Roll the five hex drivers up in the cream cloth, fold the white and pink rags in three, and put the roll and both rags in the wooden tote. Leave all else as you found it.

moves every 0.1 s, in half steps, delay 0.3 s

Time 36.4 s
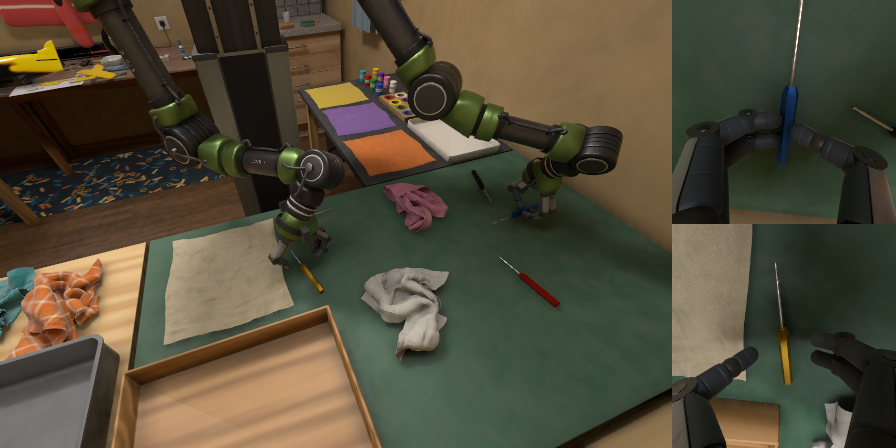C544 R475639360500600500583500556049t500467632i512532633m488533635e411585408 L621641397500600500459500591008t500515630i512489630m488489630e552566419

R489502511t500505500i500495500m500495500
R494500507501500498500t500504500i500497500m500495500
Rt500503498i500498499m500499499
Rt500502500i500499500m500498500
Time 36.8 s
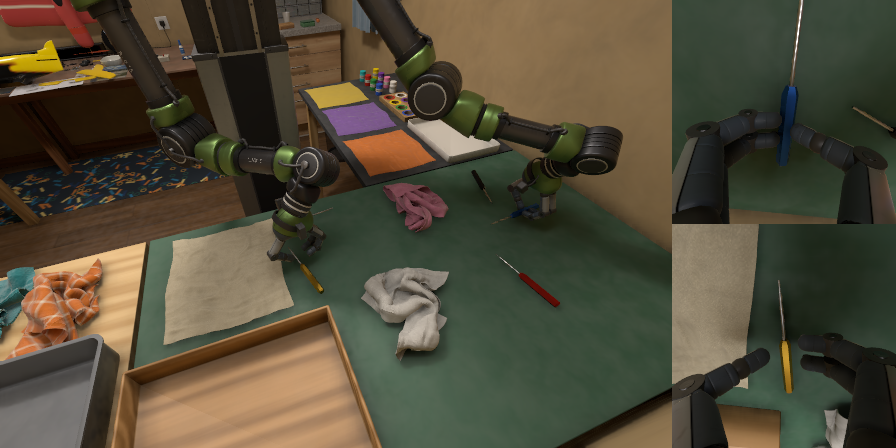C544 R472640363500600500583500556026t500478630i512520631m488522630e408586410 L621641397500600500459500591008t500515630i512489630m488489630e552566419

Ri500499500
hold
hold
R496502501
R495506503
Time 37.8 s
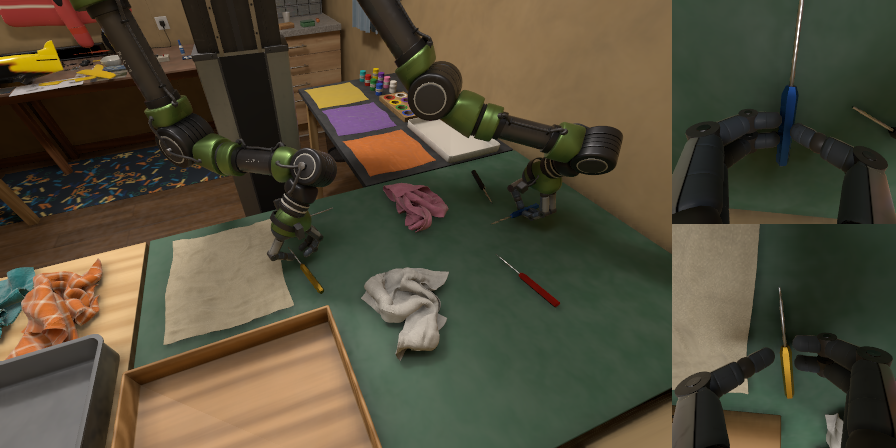C544 R472641364501600500583499556018t500482630i512517630m488517631e407586410 L621641397500600500459500591008t500515630i512489630m488489630e552566419

R494518507501500496500
R495516505
R495516503
R497516503
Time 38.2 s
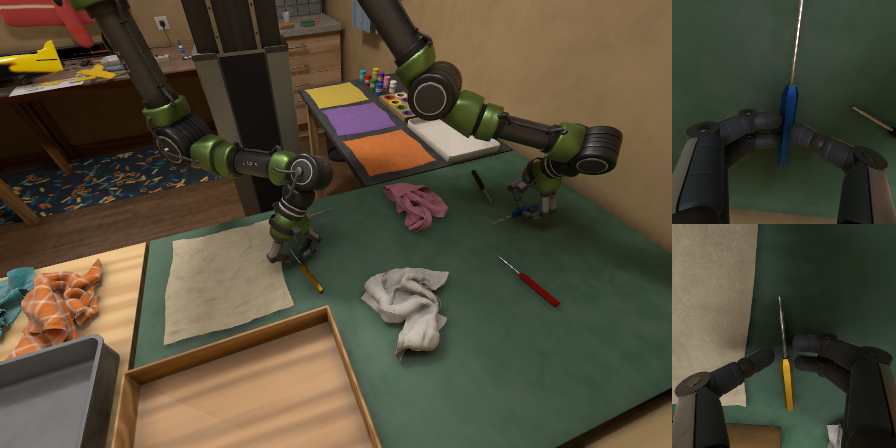C544 R471645365503600502583497556018t500482630i512517630m488517631e405587411 L621641397500600500459500591008t500515630i512489630m488489630e552566419

R498514501
R498512501
R498508501
R498506501
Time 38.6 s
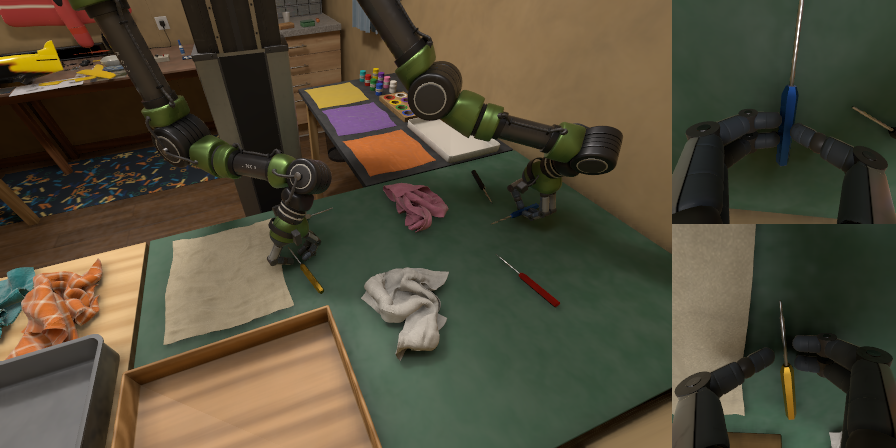C544 R470648366504600502583496556018t500482630i512517630m488517631e404587412 L621641397500600500459500591008t500515630i512489630m488489630e552566419

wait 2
Rt500504500i500496500m500496500
Ri500495500m500495500
Rt500504500i500495500m500495500
Rt500504501i500495500m500495500
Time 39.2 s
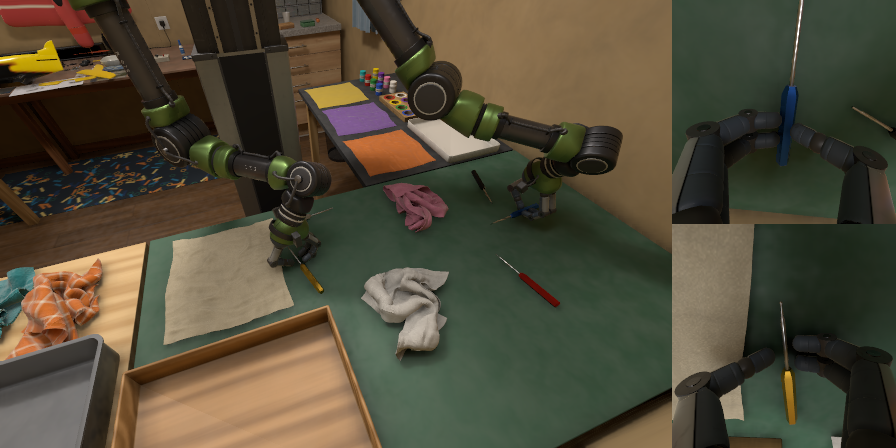C544 R470649366504600502583496556017t500483629i512517630m488517631e404587411 L620641397500600500459500591008t500515630i512489630m488489630e552566419

Rt500504501i500495500m500495500
Rt500504501i500495500m500495500
Rt500504501i500495500m500495500
Rt500500501i500498500m500497500
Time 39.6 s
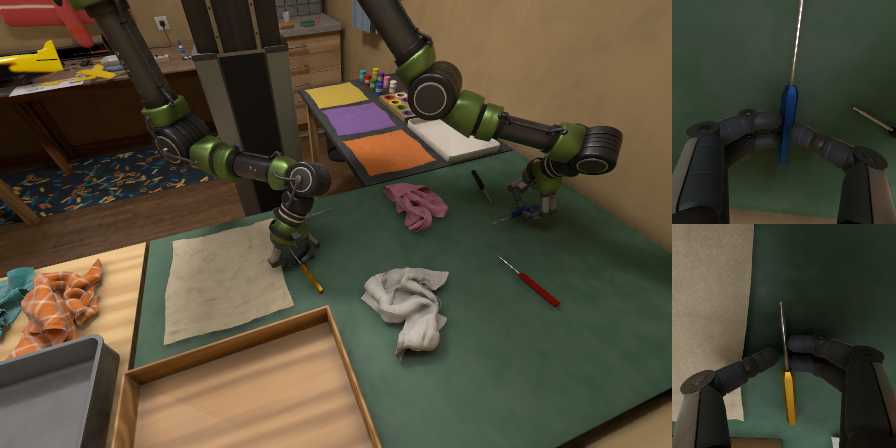C544 R470649366504600502583496556008t500487629i512512631m488512631e404587411 L621641397500600500459500591008t500515630i512489630m488489630e552566418

Rt500501499i500499499m500499499
Rt500503498i500499498m500498498
Rt500503498
Rt500504499i500497499m500497499
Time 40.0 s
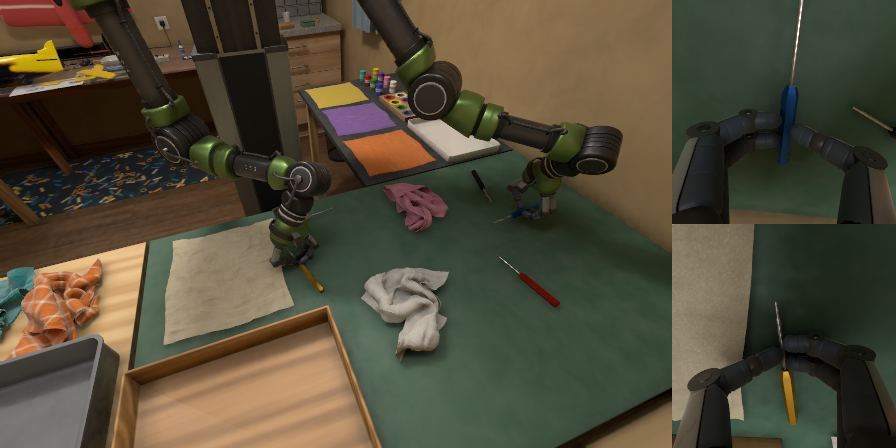C544 R470649366504600502583496556001t500490630i512508631m488508632e404587411 L621641397500600500459500591008t500515630i512489630m488489630e552566419

Rt500503499m500497499
hold
hold
R498498501
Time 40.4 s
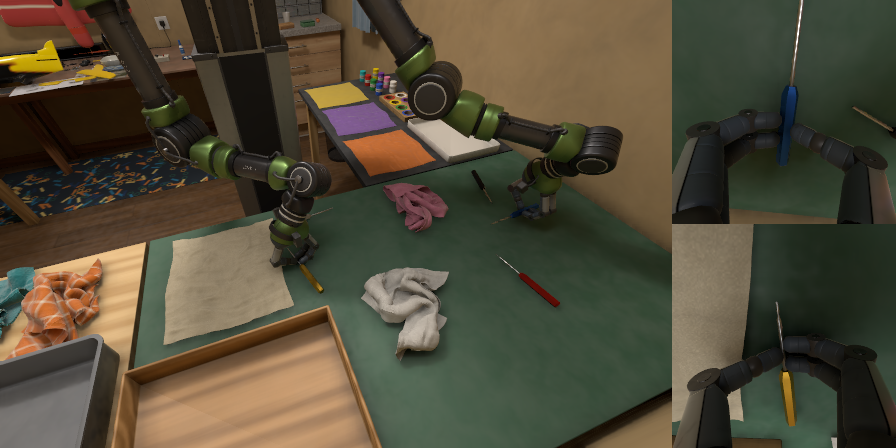C544 R470649366504600502583496556000t500491629i512508630m488508631e404587412 L621641397500600500459500591008t500515630i512489630m488489630e552566419

R498494501 Lt500497498
R498488501502500499500
R498482501
R498480501503500497500
R498480501t500502499i500498499m500498499
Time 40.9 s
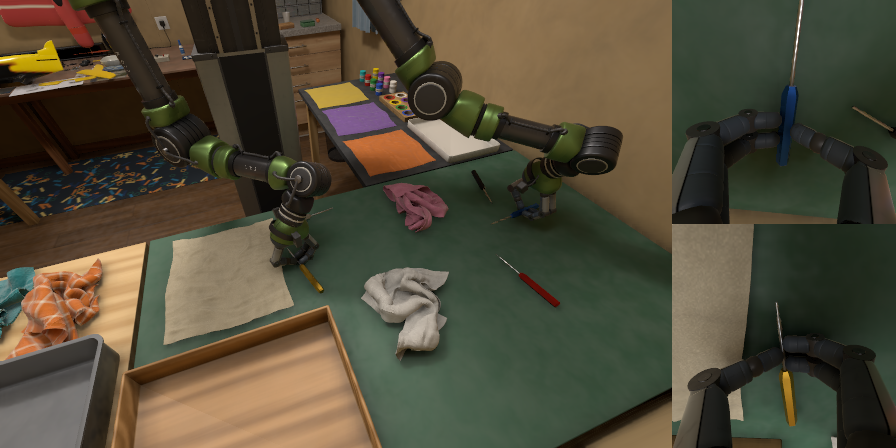C544 R470649366504600502583496556000t500491629i512507631m488508631e404587412 L621641397500600500459500591008t500514630i512489630m488489630e552566419

R498480499501496496500
R498480499501492496500
R501480498501488496500t500501500
R499480496502484499500m500499500
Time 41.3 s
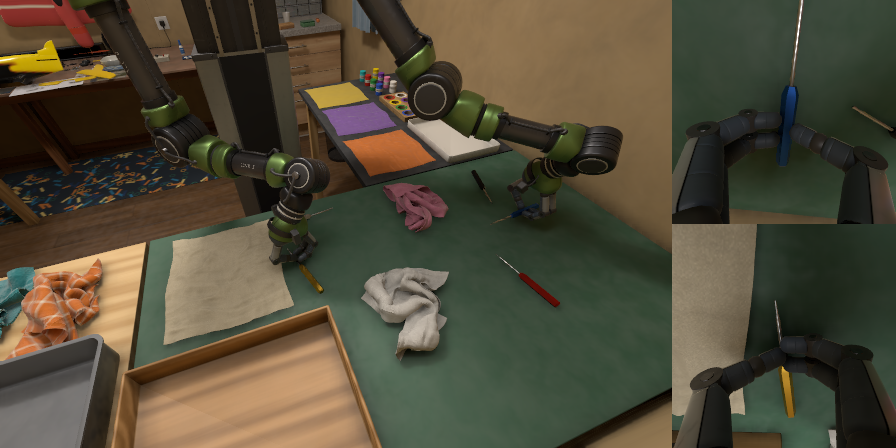C544 R470646366505600503582494556000t500493628i512505630m488505630e404587412 L621641397500600500459500591008t500514629i512489630m488489630e552566419

R499480496502482499500t500501500
R499482496503480497500i500499500
R499484498501484496500t500502499m500498499
R501486498501486496500
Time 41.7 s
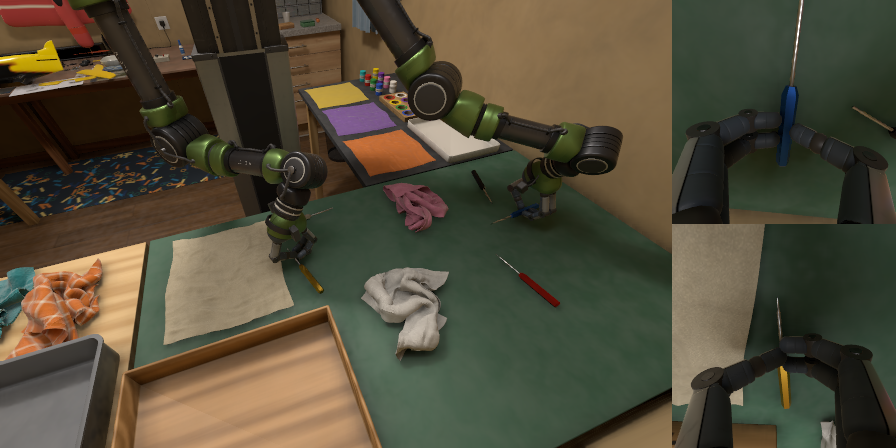C544 R470643366506600505579492561000t500494628i512505630m488505630e403587412 L621641397500600500459500591008t500514629i512489630m488489630e552566419

Rt500500501m500499500
hold
hold
Rt500501500
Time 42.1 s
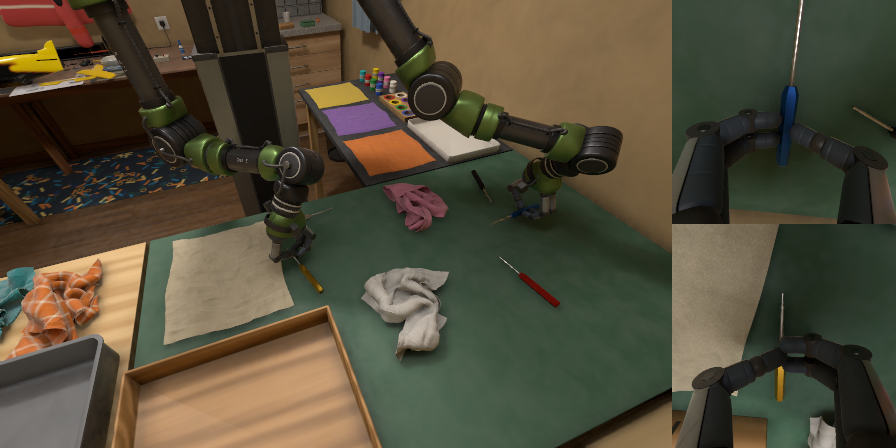C544 R470640365507600507572490568000t500495628i512505630m488504630e402587412 L621641397500600500459500591008t500514629i512489630m488489630e552566419

Rt500503498i500498499m500498499
hold
Rt500499502i500500502m500501502
Rt500486512i500515512m500514511
Rt500459521i500538520m500537520
Rt500439515i500554517m500553516
Rt500445505i500550507m500554506
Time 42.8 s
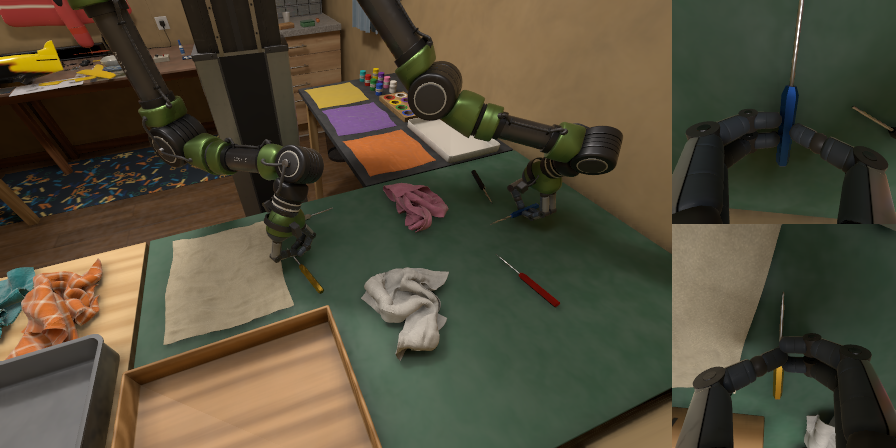C544 R471640365508599507571490569000t500495629i512504630m488504631e402587412 L621641397500600500459500591008t500514629i512489630m488489630e552566419

Ri500535497m500537497
Ri500519495m500520496
Rt500495498
Rt500498499
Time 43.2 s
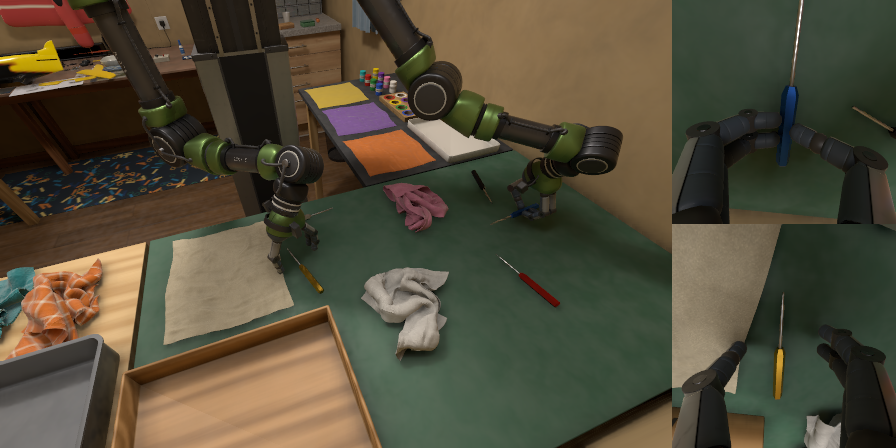C544 R471640365508599507571490569098t500439649i512555652m488554651e402587412 L621641397500600500459500591008t500514629i512489630m488489630e552566419

R498498499500496500500t500507499i500493499m500492499
R501498498500490500500t500512500i500489500m500488500
R502498494498478499500t500512500i500489500
R504496491498468501500t500503501i500499500m500499500
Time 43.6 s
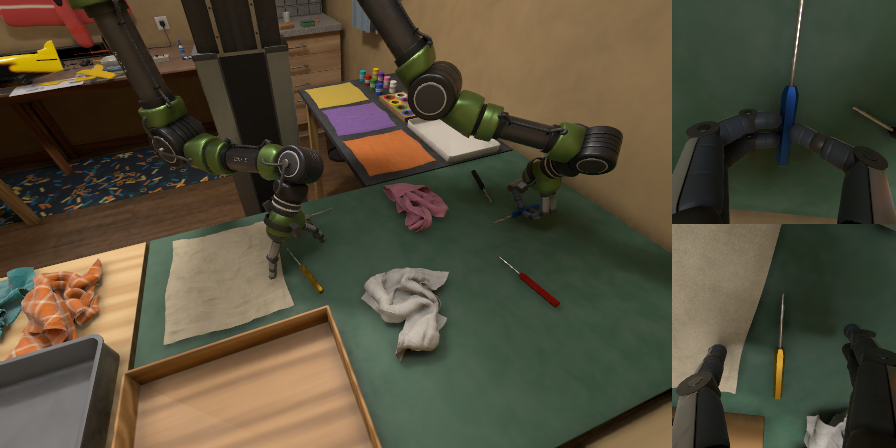C544 R471640365508599507571490569126t500425646i512573647m488574647e402587412 L621641397500600500459500591008t500514629i512489630m488489630e552566419

R507496487496460501500t500506501i500496500m500497500
R510496486496456501500t500501500i500499500m500500499
R510496486496454499500t500505500i500496500m500496500
R508496486498454499500t500504500i500497500m500497500
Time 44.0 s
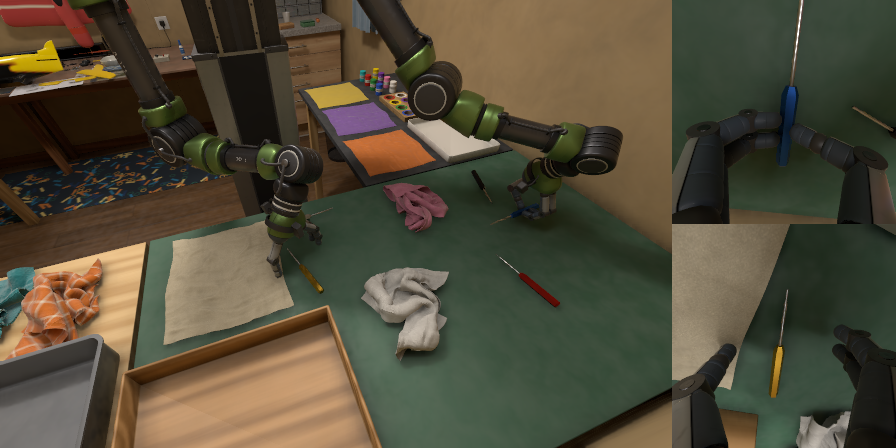C544 R471640364507600507564490576108t500437646i512562647m488562647e401587412 L621641397500600500459500591008t500514629i512489630m488489630e552566419

R508494486496454499500t500499500i500499500m500499500
R508494486496456499500t500497499i500501500
R510494486496456499500t500497499
R510494486496456501500
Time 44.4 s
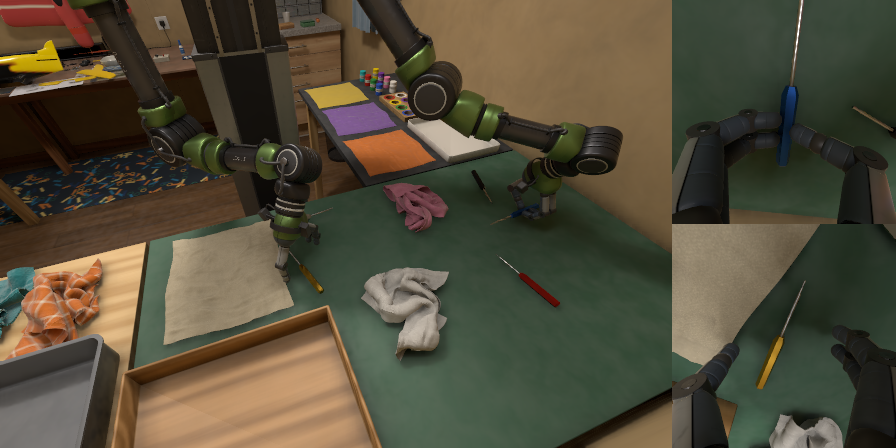C544 R473639361505600507543492590101t500441646i512559647m488560647e401588413 L621641397500600500459500591008t500514629i512489630m488489630e552566419

R510494486496454501500
R507496487496454499500
R507496487496454499500
R508496486496454499500
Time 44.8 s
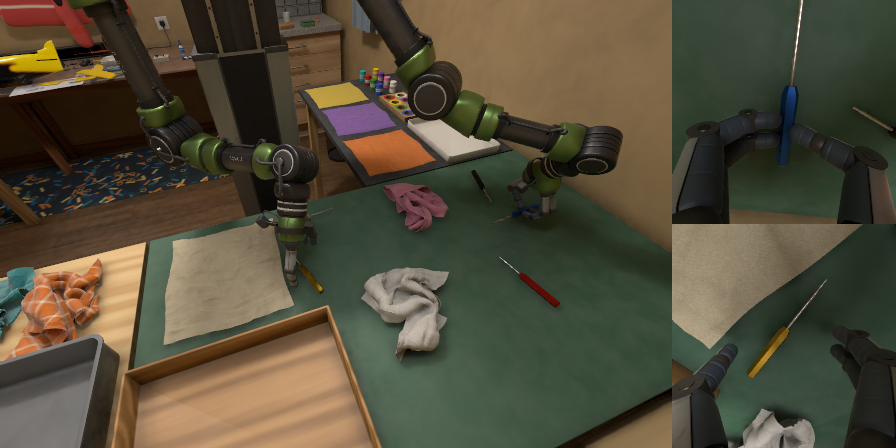C544 R475638359503600506518493598104t500439646i512560647m488560647e400588413 L621641397500600500459500591008t500514629i512489630m488489630e552566419

R508494486496454499500
R510494486496456499500
R508494486496456499500
R508496486496456501500
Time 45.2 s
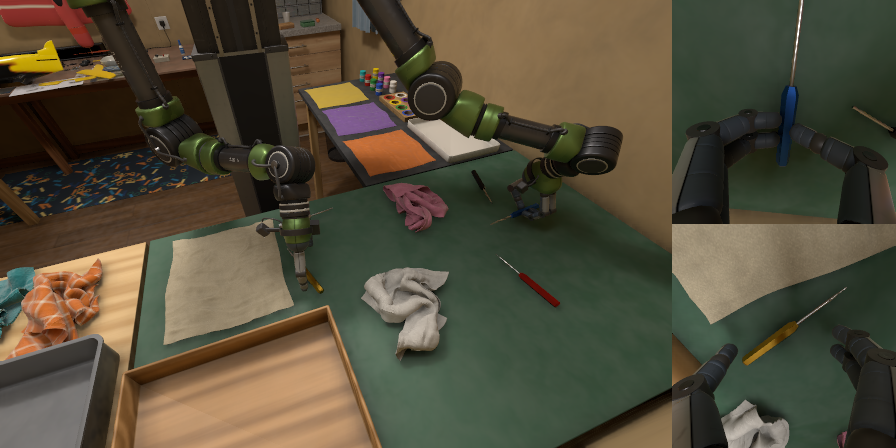C544 R476638356501600505492495600104t500439645i512560647m488560647e399588413 L621641397500600500459500591008t500514629i512489630m488489630e552566419

R507496487496454501500
R509496488496454499500 Lt500498500m500504497
R507496487498458499500
R505496489498466499500
